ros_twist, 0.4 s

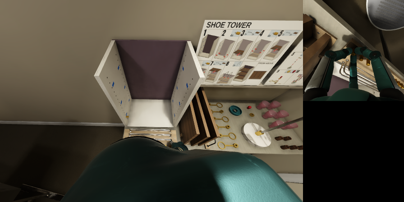R 151 -223 28, 31 -14 -94, 25 97 -6, 8, tips 0 -13 153, 11 6 153, -10 6 153. Base. Head -23 56. Camera 95 -28 771, 52 -22 -83, -39 -92 0

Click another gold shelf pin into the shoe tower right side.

twist: {linear: {x: 0.002, y: -0.001, z: 0.048}, angular: {x: 0.00, y: 0.00, z: 0.00}}
gripper: {position: 0.000}
thumb: {thumb_x: 0.000, thumb_y: 0.009, thumb_z: -0.005}
index: {index_x: -0.010, index_y: -0.005, index_z: -0.007}
middle: {middle_x: 0.010, middle_y: -0.006, middle_z: -0.006}
cmd_vel: {linear: {x: 0.000, y: 0.000}, angular: {z: 0.000}}
head: {pan: 0.00, tilt: 0.00}
